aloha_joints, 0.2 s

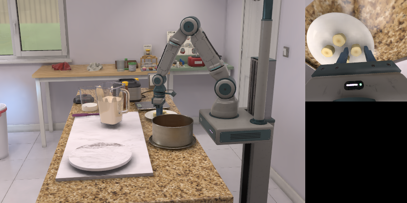R joints 21 26 -4 130 4 24 -5, 401 -154 24, 0 0 -100, 39 92 0, 49. Torso joints 598. Base. Camera 695 1783 669, -12 -95 -27, -99 13 -1
[0.365, 0.454, -0.064, 2.278, 0.061, 0.414, -0.081, 0.44, 0.598, 0.000, 0.000, 0.000]

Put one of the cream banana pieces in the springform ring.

[0.366, 0.459, -0.063, 2.277, 0.062, 0.409, -0.082, 0.41, 0.597, 0.000, 0.000, 0.000]
